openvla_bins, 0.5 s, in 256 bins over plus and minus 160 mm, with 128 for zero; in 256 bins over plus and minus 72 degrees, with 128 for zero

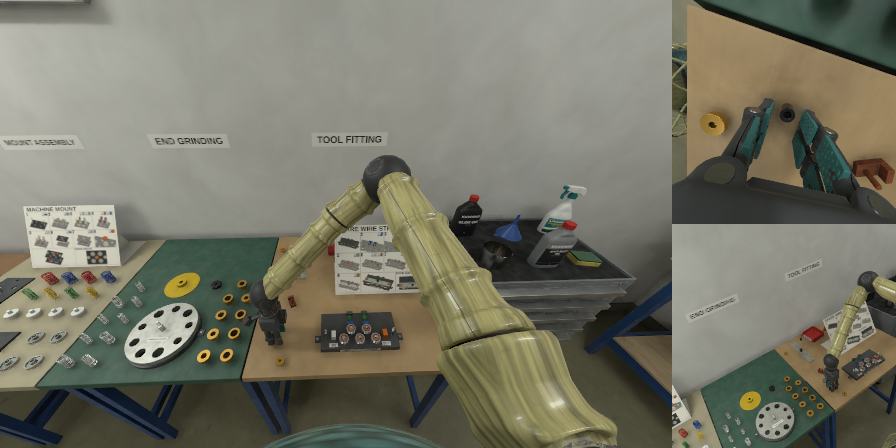R -215 398 807, 0 82 58, -3 -58 82, 36. Base. Head -17 36. Camera 1698, 0 -81 -58

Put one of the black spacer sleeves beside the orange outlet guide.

128 128 128 128 128 128 18 128 128 128 128 128
